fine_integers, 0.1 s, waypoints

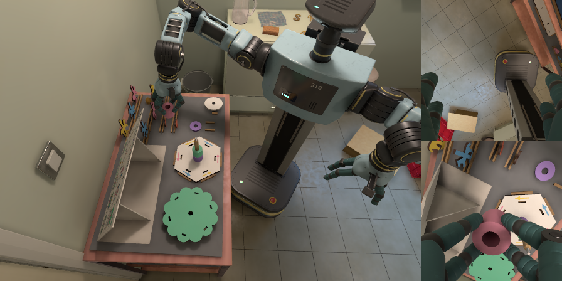R 411 -380 285, 13 -10 -99, -82 54 -16, 18, tips 19 -17 131, 19 17 131, -19 19 131, -19 -19 130. L 356 253 307, 0 0 -100, 0 -100 0, 112, tips 19 66 131, 19 -66 131, -19 -66 131, -19 66 131. Base. Camera 790 59 936, -45 -30 -84, -55 83 0
41106,-37976,28521,-14493,27006,-2296,1791,1910,-1673,13087,1857,1738,13084,-1857,1857,13078,-1857,-1887,13047,35580,25297,30664,-31396,-1,36,11170,1856,6610,13104,1857,-6610,13103,-1857,-6609,13103,-1857,6614,13101,0,0,0

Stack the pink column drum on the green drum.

41140,-30003,25899,-21779,21053,-1703,374,1891,-1341,13000,1857,1270,12897,-1857,1436,12957,-1857,-1517,12951,35637,25290,30605,-31406,-2,17,11170,1856,6610,13104,1857,-6610,13103,-1857,-6609,13103,-1857,6614,13101,-34,-33,1
